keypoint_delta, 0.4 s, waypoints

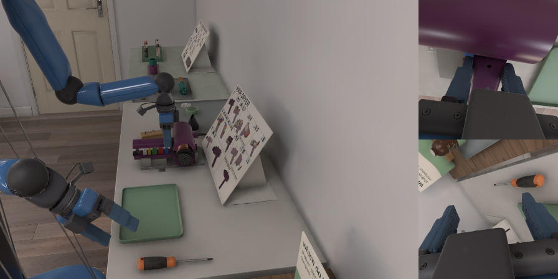R -198 588 626, 69 72 10, -72 65 24, 94. L -150 688 1219, 1 100 -1, 12 -1 -99, 44. Base. Camera 802, 0 49 87, 100 -1 0

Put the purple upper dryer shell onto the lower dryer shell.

R500500500 L499500510499500510501500490 B500500500
